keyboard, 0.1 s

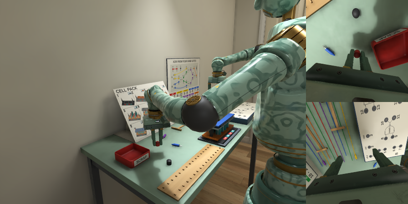R 448 231 1195, 0 100 0, 74 0 -67, 92. L 3 339 679, 1 100 1, -99 1 -16, 18. Base. Camera 388, -1 22 97, 100 5 0

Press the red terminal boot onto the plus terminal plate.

L> d20 r8 w8 x18
